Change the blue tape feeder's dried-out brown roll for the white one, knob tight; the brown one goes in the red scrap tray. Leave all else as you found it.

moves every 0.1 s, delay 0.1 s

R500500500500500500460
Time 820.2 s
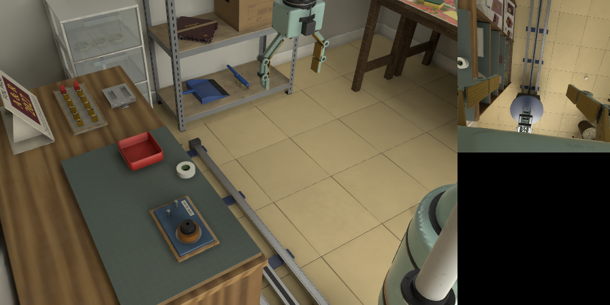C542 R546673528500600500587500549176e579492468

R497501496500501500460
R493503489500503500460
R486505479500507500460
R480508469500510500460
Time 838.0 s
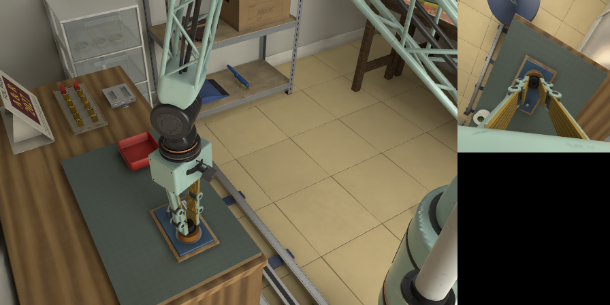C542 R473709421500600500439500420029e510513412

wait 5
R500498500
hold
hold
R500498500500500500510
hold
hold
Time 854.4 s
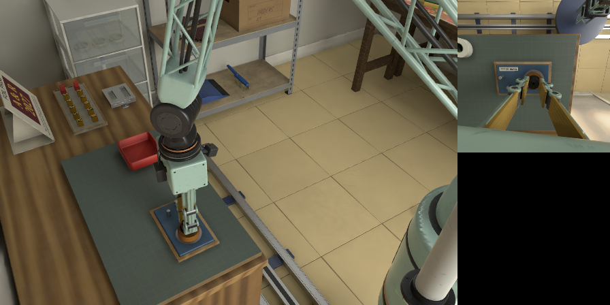C542 R473709421500600500544500410029e510512412

R500499500500461500500
R500500500500461500500
R500500500500461500500
R500500500500461500500
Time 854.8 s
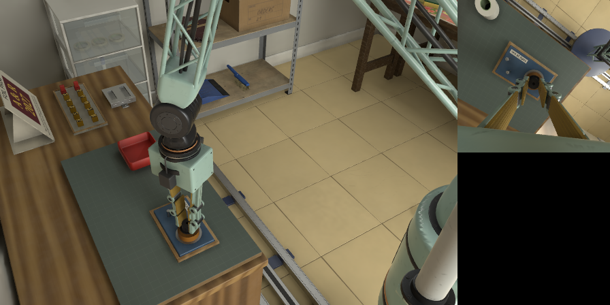C542 R473708421500600500587500451029e510512412

R500500500500460500500
R500500500500460500500
R500500500500461500500
R500500500500461500500
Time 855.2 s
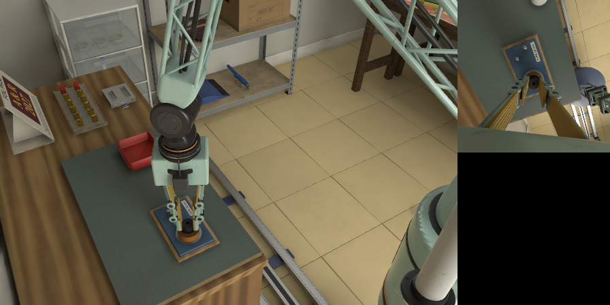C542 R473708421500600500600500510029e510512412

R500500500500461500500
R500500500500461500500
R500500500500461500500
R500500500500460500500
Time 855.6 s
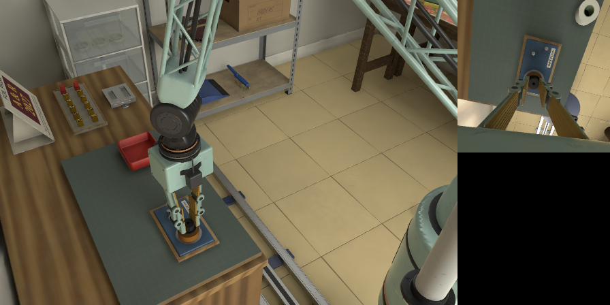C542 R473708421500600500577500564029e510512412

R500500500500460500500
R500500500500461500500
R500500500500461500500
R501500500500461500500
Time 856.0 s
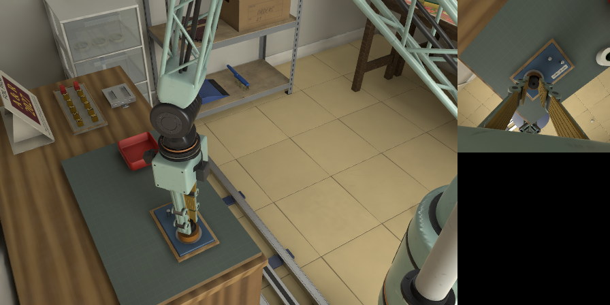C542 R473708421500600500527500596029e510512412

R501500500500461500500
R500500500500461500500
R500500500500461500500
R500500500500461500500
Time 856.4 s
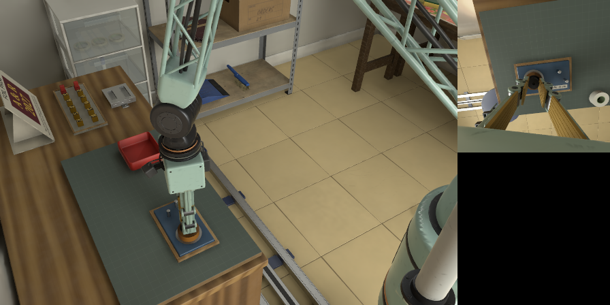C542 R473708421500600500468500595029e510512412

R500500500500460500500
R500500500500460500500
R500500500500461500500
R500499500500461500500
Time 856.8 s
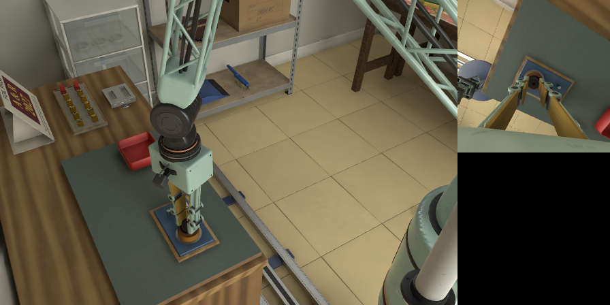C542 R473708421500600500419500559029e510512412

R500500500500461500500
R500500500500461500500
R500500500500461500500
R500500500501460500500
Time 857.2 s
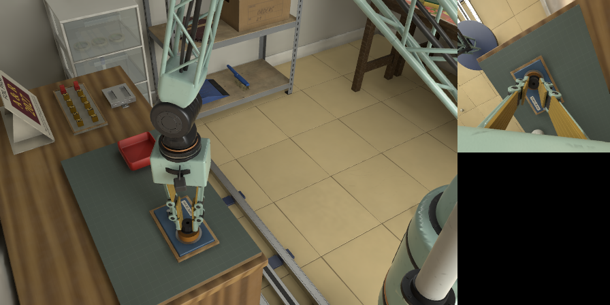C542 R473708421500600500400500503029e510512412

R500500500500460500500
R500500500500461500500
R500500501500461500500
R500500500500461500500
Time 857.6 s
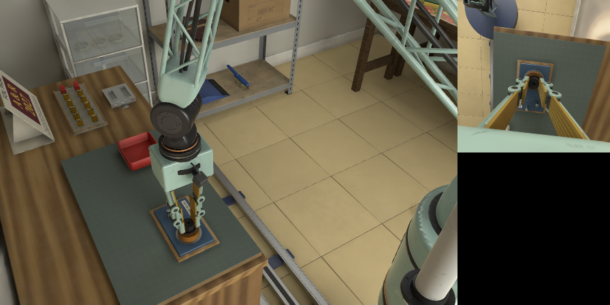C542 R473708421500600500416500446029e510512412

R500500500500468500500
R500500500500484500500
hold
R500500500500500500500
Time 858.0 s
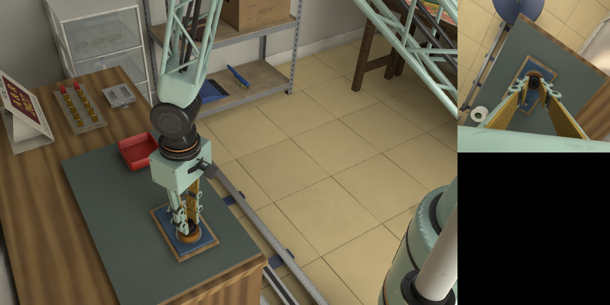C542 R473708421500600500441500419029e510512412

hold
hold
R500500500500500500510
hold
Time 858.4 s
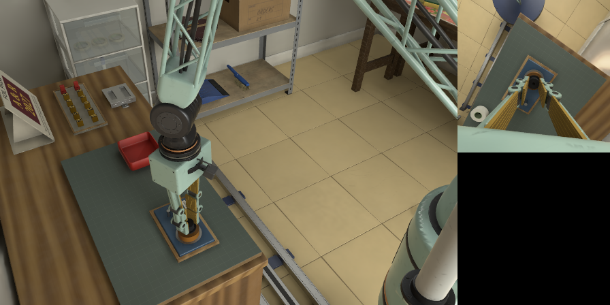C542 R473708421500600500442500419029e510512412

hold
hold
hold
hold
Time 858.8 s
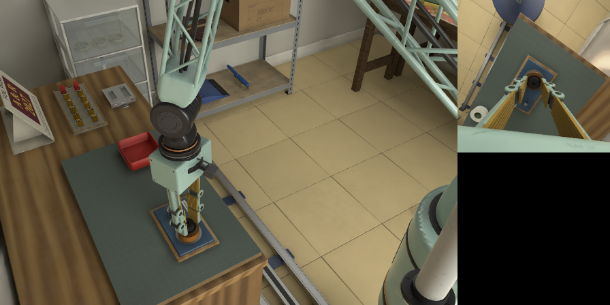C542 R473708421500600500442500419039e510512412

R500500500500508500500
R500500500500524500500
R500500500500536500500
R500500500500539500500
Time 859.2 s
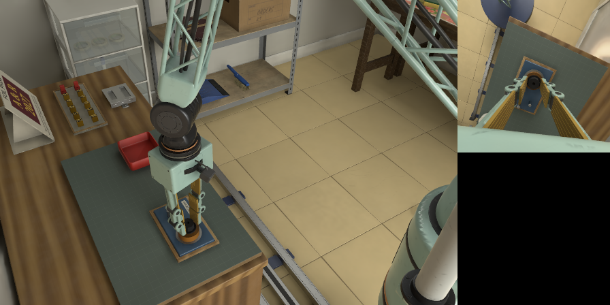C542 R473708421500600500424500435039e510512412

R500500500500539500500
R500500500500539500500
R500500500500539500500
R500500500500540500500
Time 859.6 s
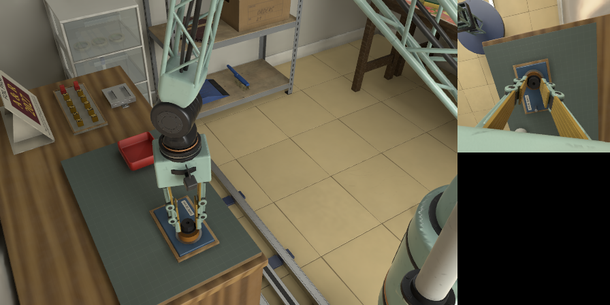C542 R473708421500600500401500489039e510512412

R500500500500540500500
R500500500500539499500
R500500500500539499500
R500500500500539500500
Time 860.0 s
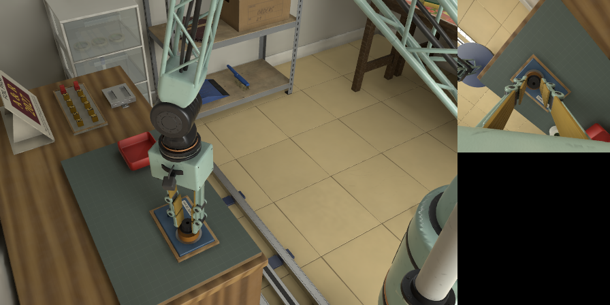C542 R473708421500600500412500548039e510512412

R500500500500539500500
R500500500500539500500
R500500500500540500500
R500500500500540500500
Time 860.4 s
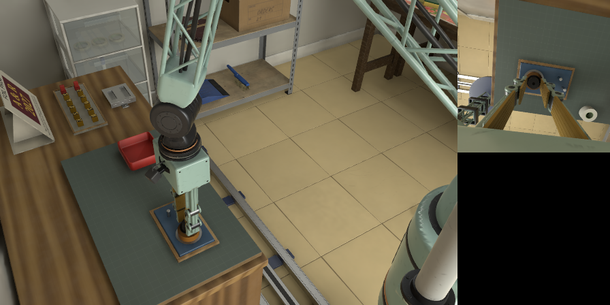C542 R473708421500600500455500589039e510512412

R500500500500539500500
R500500500500539500500
R500500500500539500500
R500500500500539500500
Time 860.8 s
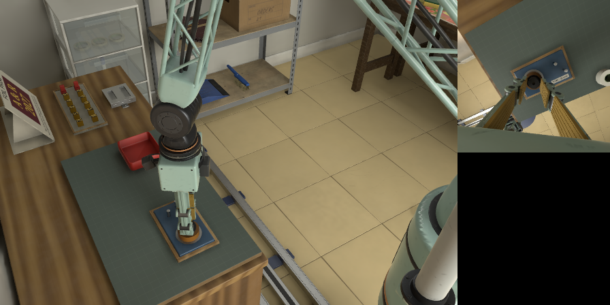C542 R473708421500600500514500599039e510512412

R500500500500539500500
R500500500500539500500
R500500500500539500500
R500500500500539500500
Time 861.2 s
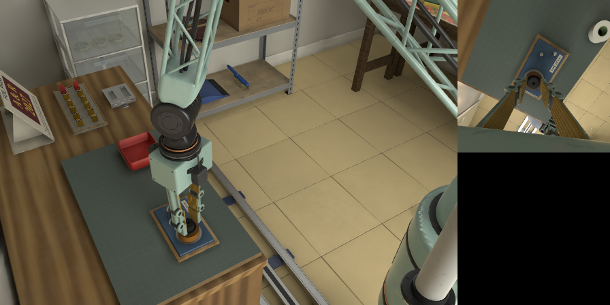C542 R473708421500600500568500574039e510512412

R500500500500539500500
R500500500500539500500
R500500500500539500500
R500500500500539500500
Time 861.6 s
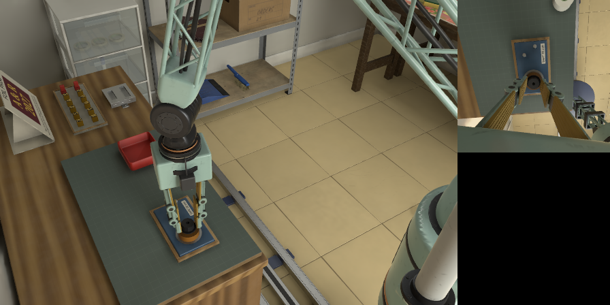C542 R473708421500600500597500522039e510512412

R500500500500539500500
R500500500500539500500
R500500500500539500500
R500500500500540500500
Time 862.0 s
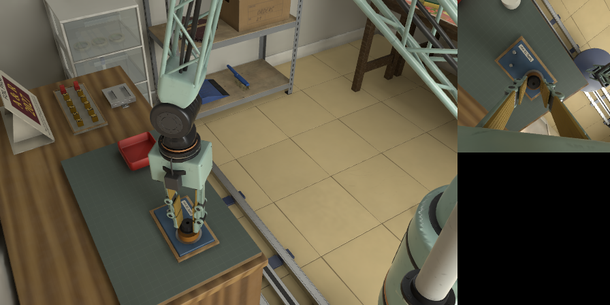C542 R473708421500600500593500463039e510512412

R500500500500540500500
R500500500500539500500
R500500500500539500500
R500500500500539500500
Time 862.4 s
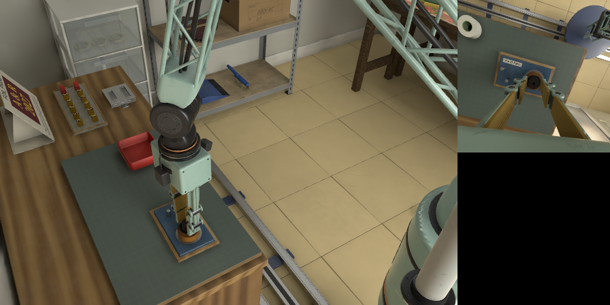C542 R473708421500600500555500417039e510512412

R500500500500536500500
R500500500500522500500
R500500500500508500500
hold
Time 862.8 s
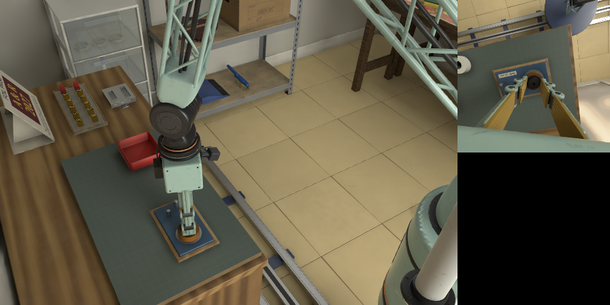C542 R473708421500600500516500401039e510512412

hold
R500500500500499500461
hold
hold
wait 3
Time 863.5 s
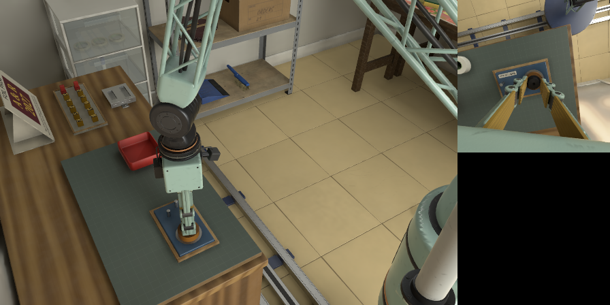C542 R473708421500600500516500401039e510512412

hold
hold
R500500500500497500500
R500500500500483500500
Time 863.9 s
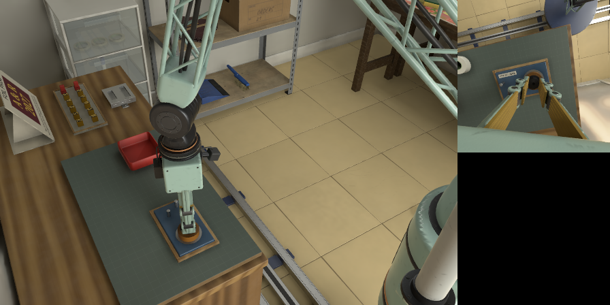C542 R473708421500600500516500401029e510512412

R500500500500468500500
R500500500500461500500
R500500500500460500500
R500500500500460500500
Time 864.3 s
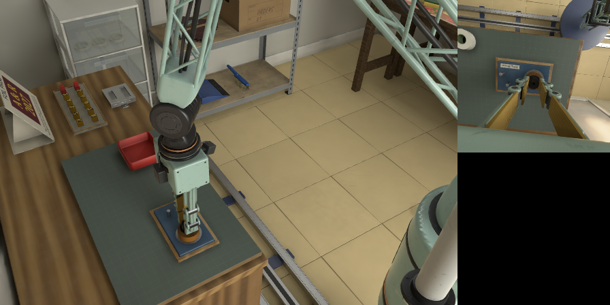C542 R473708421500600500554500416029e510512412

R500500500500460500500
R500500500500459500500
R500500500500460500500
R500500500500460500500
